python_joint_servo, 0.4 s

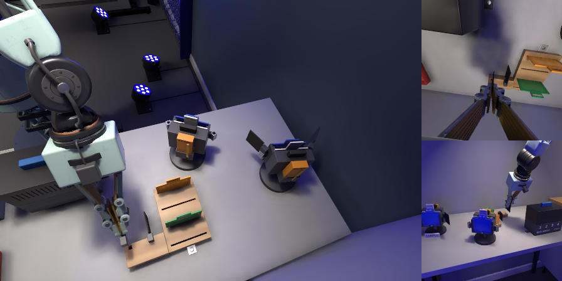R joints 62 41 109 -83 14 -73, 380 -826 119, 0 -52 -85, 100 1 0, 2. Torso joints 153. Camera 491 -982 714, 25 44 -86, 94 -34 10
arm.servo_j([1.077, 0.718, 1.895, -1.450, 0.250, -1.271])
arm.gripper.move(0.002)
torso.move(0.153)

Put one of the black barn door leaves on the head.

arm.servo_j([1.044, 0.617, 1.842, -0.944, 0.354, -1.718])
arm.gripper.move(0.000)
